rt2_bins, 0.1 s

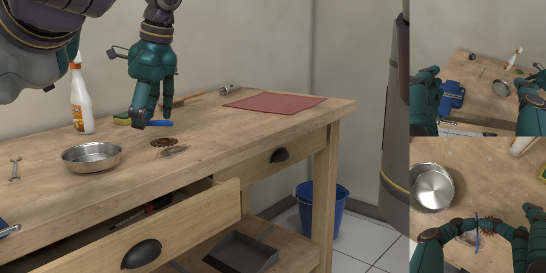R 715 314 69, 25 10 -96, 61 -79 7, 1, tips 0 -17 207, 37 132 229, 0 12 211, -37 131 229. L 498 718 271, 93 -3 -37, 7 -96 27, 202, tips 0 120 232, 37 -117 234, 0 -117 234, -37 -117 234. Camera -156 893 350, 70 -65 -30, -69 -72 -5

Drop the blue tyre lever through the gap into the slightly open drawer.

0 122 130 129 130 126 133 255 128 128 128 128 128 128 128 128 128 128 128 128 128 128 128 128 128 128 0 128 128 128 128 128 128 128 128 128 128 128 128
